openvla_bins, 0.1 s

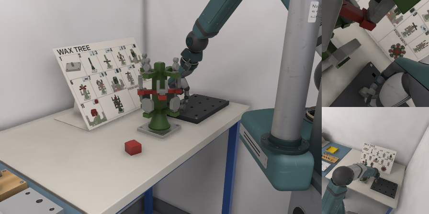R 81 -25 1129, 27 92 29, -78 3 63, 5, tips 15 32 124, 16 60 126, 7 43 74. Base. Camera 1220, 1 -94 -34

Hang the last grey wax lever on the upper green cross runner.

128 128 128 128 128 128 0 128 128 128 128 127 128 128 128 128 128 128 128
